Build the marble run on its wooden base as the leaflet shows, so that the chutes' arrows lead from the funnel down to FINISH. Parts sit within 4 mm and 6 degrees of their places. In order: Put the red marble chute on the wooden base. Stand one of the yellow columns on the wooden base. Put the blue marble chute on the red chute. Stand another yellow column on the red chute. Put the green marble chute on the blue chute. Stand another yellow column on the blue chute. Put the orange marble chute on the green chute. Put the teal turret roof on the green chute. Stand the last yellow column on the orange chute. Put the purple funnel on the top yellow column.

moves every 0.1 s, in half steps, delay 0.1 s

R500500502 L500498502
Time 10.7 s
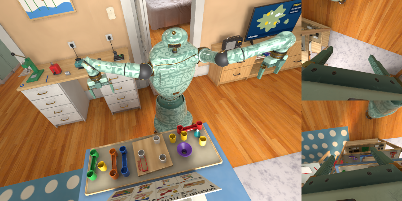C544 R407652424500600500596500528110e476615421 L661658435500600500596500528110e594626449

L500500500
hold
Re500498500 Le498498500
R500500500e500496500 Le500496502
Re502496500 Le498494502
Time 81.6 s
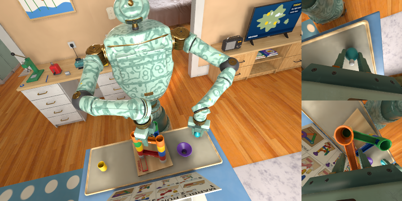C544 R478656341501600501528499596040e410608367 L544701369500600500594500465036e590620419

R476440499 L473440494
R446442495500502500514 L451430489
R415464490500506500500 L431426485
R395488486500506500500 L422428481500500498500
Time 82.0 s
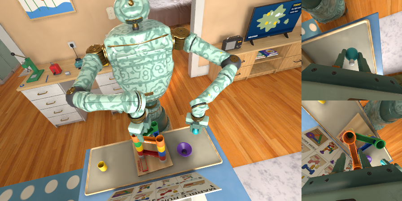C544 R472645340501600501528499596040e405601366 L539690368499600499594500465036e590615416

R387502485500506500500 L418428481
R395524488500506502500 L420430483
R409550490500506502500 L422430483
R417570491 L420428481
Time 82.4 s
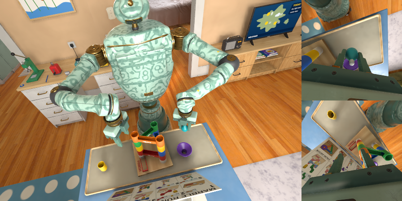C544 R453645337501600500532499595054e386601370 L524677364500600500594500465036e581608405

R419578489502504502500 L420430481
R419580489500504502500 L420430481500502500500
R420578491500504500500 L424434481
R422574491500504500500 L431442485
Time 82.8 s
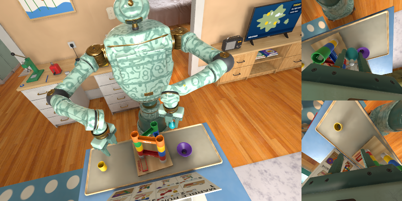C544 R433662334500600501535499594054e374609377 L505660360500600500593500464036e568598395

R422574491500506502500 L443450486
R431566491498504502500 L457466490500500500500
R443556492 L471486494
R456540496498502500500 L482498498
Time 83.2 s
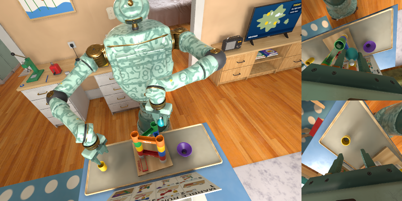C544 R419676332500600501538499592054e367615384 L493650357500600500593500464036e557591390

R470526498 L492500499
R484514498
R494506499
hold
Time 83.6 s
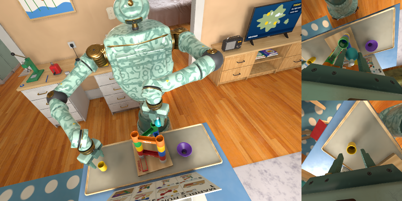C544 R410684331500600500539500592054e364618387 L490649357500600500593500464036e554590389

hold
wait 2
R504508501502500500500 L495502505
R506522499 L490504511
R504538499502500500500 L481506520
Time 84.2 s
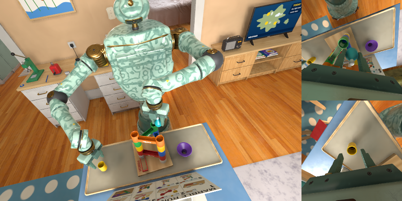C544 R410685331500600500539500592054e365618387 L490650357500600500593500464036e554590389

R502546498502500500500 L474508525
R500544498 L475510523500498502500
R500536500 L479512519
R500526500 L488514511
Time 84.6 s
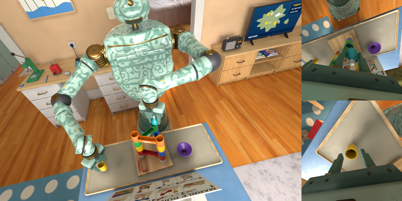C544 R411694331500600502539498592054e368622386 L485652361500600500593500464036e552591388

R500516502 L495514505
R500506500 L500512502
R500502500500500500460 L502512502
R500500502500500500460 L502512500
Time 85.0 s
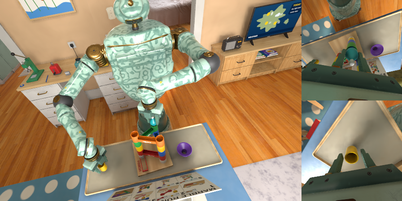C544 R411698331500600502539498592054e369624386 L483654363499600500594501465036e551593388

R500498502500500500460 L500510500
R500498500500500500490 L500508500
R500498500500500500490 L500508502
R500498500500500500490
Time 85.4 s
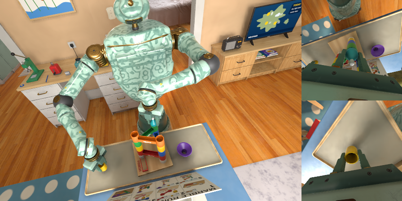C544 R411698331500600502539498592036e369624386 L483657363499600500594501465036e551594388

hold
R500500502
hold
hold
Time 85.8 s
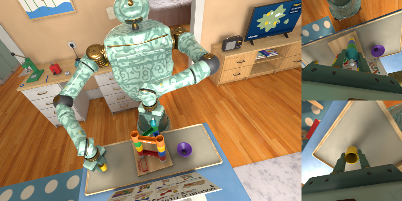C544 R411698331500600502539498592036e369624386 L483657363499600500594501465036e551595388

R500498500
L500502500500500500517
hold
hold
hold
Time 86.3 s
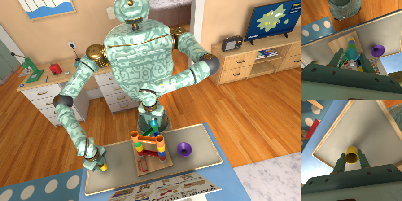C544 R411698331500600502539498592036e369624386 L483658363499600500594501465053e551595388

L500496502
R500486500 L500484502
R502472500 L502468502
R514450502 L504442499
R532436502 L513426496500500500540
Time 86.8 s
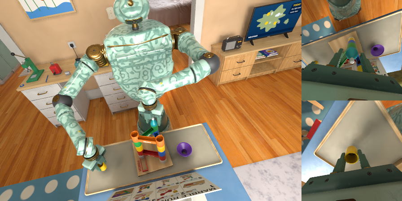C544 R411696330500600502539498592036e368623386 L483656363499600500594501465053e551593388

R554428501 L543436482500500500540
R571428500500500500500 L575464468500500498531
R579428499 L591498458
R579428501 L588528460502500500500
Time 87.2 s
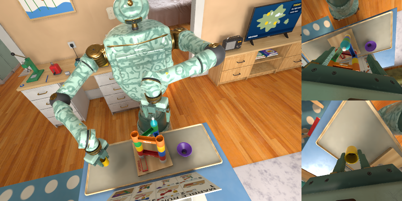C544 R421681331500600501539499592036e371618382 L492642359499600500594501465098e557585391

R577428500 L573558468e544554516
R577428500 L562580474e531566512
R579428501500500498500 L556590475
R579428501 L554590475
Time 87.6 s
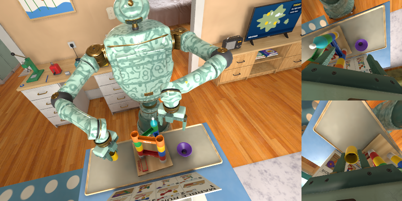C544 R437666330500600501539499592036e380612375 L508653351499600501593501465098e567595394

R577428500498500500500 L552590477
R577430500 L547584478
R579432499 L541572481
R583436499 L534558485
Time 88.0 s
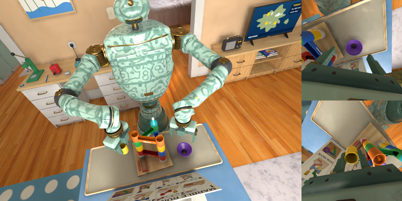C544 R454651330500600501539499592036e392604369 L519672346499600501594501465098e570607397

R589446500 L524540489496500499500
R595456501 L515526494
R593464501498502500500 L506510497
R589466502
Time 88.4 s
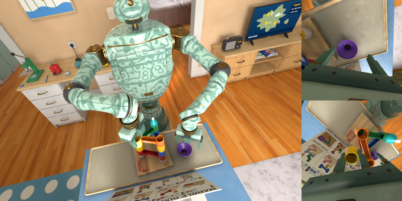C544 R472639330499600501539499592036e410596365 L525682343500600500594500465098e570612398

R574474502
R558482502
R538494499
R524502499
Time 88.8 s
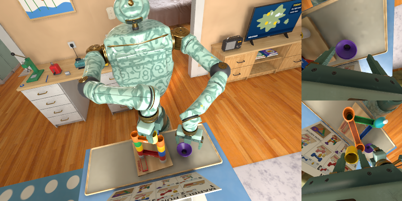C544 R488634330499600501540500592036e427591367 L525682343500600500594500465098e570613398

hold
R502502500
hold
L500500502
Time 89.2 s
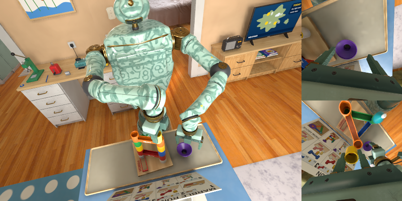C544 R491635330500600500540500592036e430591367 L525682343500600500594500465098e570613398

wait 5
L498498502
hold
hold
L500498500
hold
hold
R501500506
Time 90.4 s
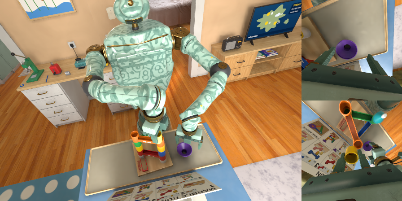C544 R491635330500600500540500592036e430591367 L525682343500600500594500465098e570613398

R502504512
R503508521502500500500
R505510525
R507510525502498500500
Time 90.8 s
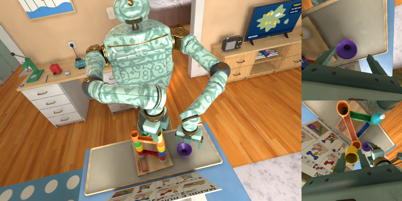C544 R492635332500600500540500592036e429592367 L525682343500600500594500465098e570613398

R505512521502498500500
R502514512
R499514506502500500500
R500512502
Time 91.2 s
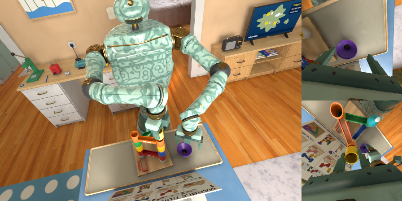C544 R493638336499600502539499592036e428594367 L525682343500600500594500465098e570613398

R500512500
R500512500
R500510502
R500508502
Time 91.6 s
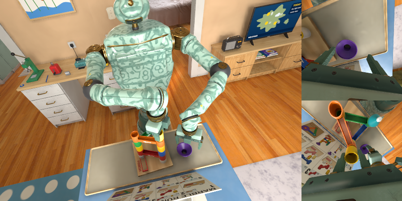C544 R493641336499600502539498592036e428596367 L525682343500600500594500465098e570613398

R500506500
R500504500
hold
hold
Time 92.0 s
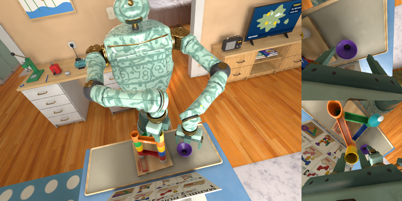C544 R493643336499600502539498592036e428597367 L525682343500600500594500465098e570613398

R500500502500500500517
hold
hold
hold
R500492500 L494500501
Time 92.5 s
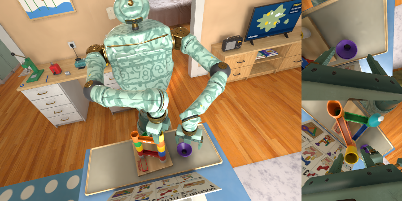C544 R493643336499600502539498592053e428597367 L525682343500600500594500465098e570613398

R500478500 L484502498
R495458503 L476504497
R487438508 L476504497
R463442517 L482502500
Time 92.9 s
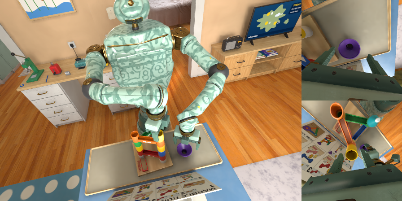C544 R492637336499600502539498592053e428594367 L522683342500600500594500465098e568613397

R431470531e421500489
R408496540500500500500
R400508541
R397508542500500500500
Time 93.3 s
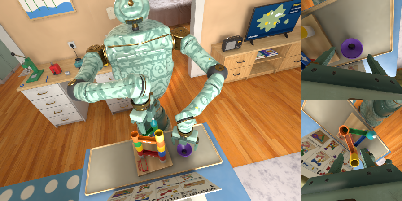C544 R477631343500600501539499592053e414592365 L520683342500600500594500465098e566614397

R399508545
R399506545
R399508545
R401508543
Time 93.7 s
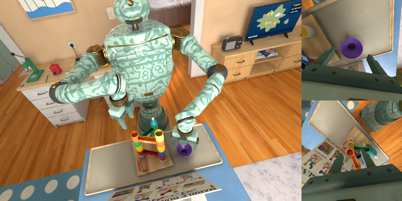C544 R459632350500600500539500592053e391596368 L520683342500600500594500465098e566614397

R403508543
R414506539500500500500
R429504531
R446504523
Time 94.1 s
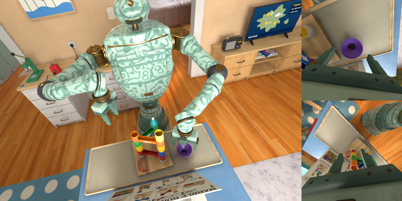C544 R438634359501600499539500592053e371598377 L520683342500600500594500465098e566614397

R463502517
R480502511
R491502505
hold
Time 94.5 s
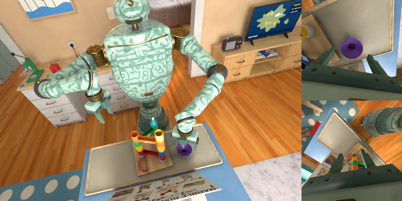C544 R431634362500600500539500592053e363598383 L520683342500600500594500465098e566614397

hold
hold
L500514500
L500530500
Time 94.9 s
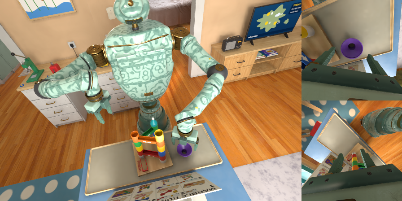C544 R431635362500600500539500592053e363598383 L520683342500600500594500465098e566614396

L500540500
L500542500
L500534500498498500500
L502524502
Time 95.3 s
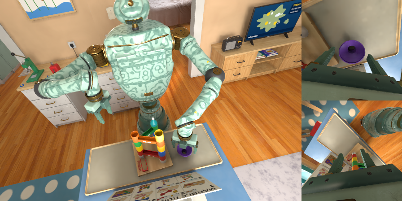C544 R431635362500600500539500592053e363598383 L520692342500600500594500465098e564618397

hold
L500502502
hold
L500500500500500500460
L500500500500500500460
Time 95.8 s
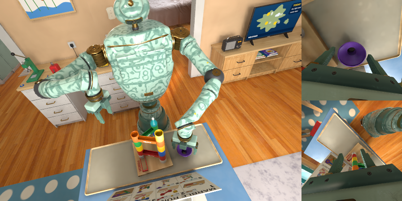C544 R431635362500600500539500592053e363598383 L520694342500600499594500466098e564620397

L500500502500500500460
L500498502500500500490
L500498500500500500490
L500498500500500500490
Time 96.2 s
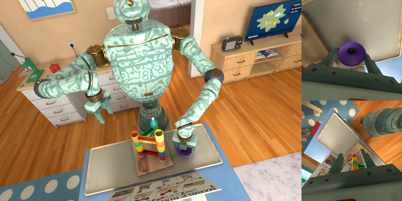C544 R431635362500600500539500592053e363598383 L520694342500600499594500466078e564620397

hold
hold
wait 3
L500486500
L500470500
